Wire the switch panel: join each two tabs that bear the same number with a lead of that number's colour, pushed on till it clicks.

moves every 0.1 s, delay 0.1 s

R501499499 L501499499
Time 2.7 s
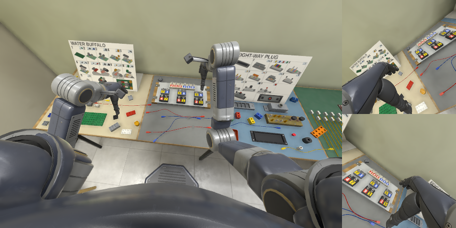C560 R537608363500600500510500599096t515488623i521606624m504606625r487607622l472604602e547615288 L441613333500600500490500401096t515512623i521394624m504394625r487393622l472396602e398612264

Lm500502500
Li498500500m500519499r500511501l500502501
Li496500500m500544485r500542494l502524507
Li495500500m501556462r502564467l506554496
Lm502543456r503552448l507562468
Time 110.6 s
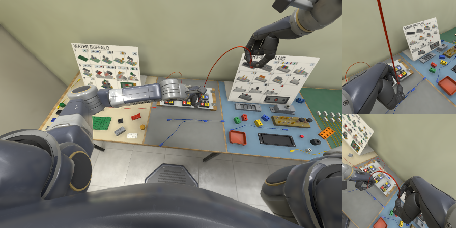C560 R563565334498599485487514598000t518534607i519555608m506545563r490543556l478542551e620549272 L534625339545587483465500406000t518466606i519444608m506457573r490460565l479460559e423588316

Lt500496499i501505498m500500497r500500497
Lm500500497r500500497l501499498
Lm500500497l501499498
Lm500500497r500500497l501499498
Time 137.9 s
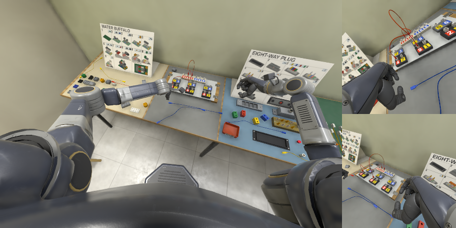C560 R589626357450587506511500599013t517528607i518566608m506543574r490540566l479539560e613597251 L495665379500600500486500401008t518469606i518436608m506457574r490459566l479461560e425591315

L499517499
L499508498
hold
hold
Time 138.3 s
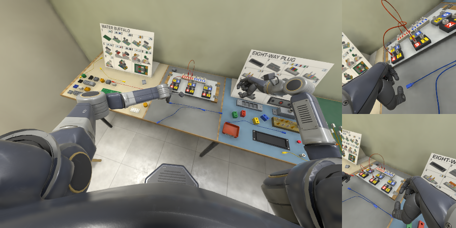C560 R589626357450587506511500599013t517528607i518566608m506543574r490540566l479539560e613597251 L495670379500600500486500401008t518469606i518436608m506457574r490459566l479461560e426593314

hold
hold
hold
L500499500
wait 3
L501502499
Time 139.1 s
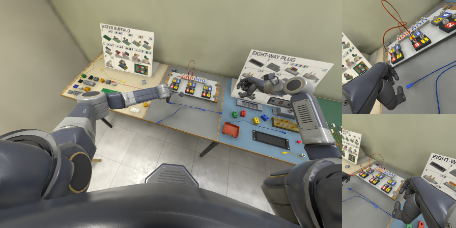C560 R589626357450587506511500599013t517528607i518566608m506543574r490540566l479539560e613597251 L495670379500600500486500401008t518469606i518436608m506457574r490459566l479461560e426593314

L503506499500501500500
L506512498e510502502
L509517498500501500500
L510520499
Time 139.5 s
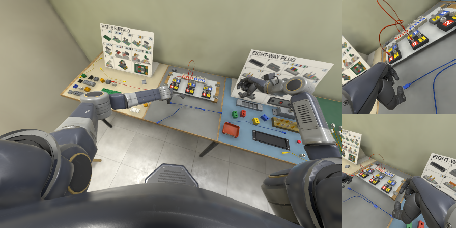C560 R589626357450587506511500599013t517528607i518566608m506543574r490540566l479539560e613597251 L497674379500600500485500401008t518469606i518436608m506457574r490459566l479461560e428594315

L508520499501501500500
L504516498
L501512499
L500508499
